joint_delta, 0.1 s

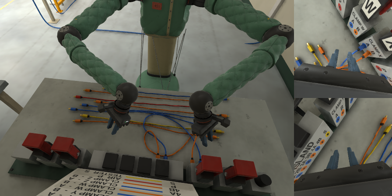R joints 81 28 -83 83 -129 94 -85, 971 -146 99, 37 -34 -86, -67 -74 0, 28. L joints 91 38 -99 86 -119 85 -81, 960 283 99, 34 36 -87, 74 -67 0, 28. Torso joints 624. Base. Camera 1254 53 764, -59 -8 -81, -15 99 1

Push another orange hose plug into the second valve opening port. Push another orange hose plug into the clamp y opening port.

R496528504512505538564500 L499501501501507550581500
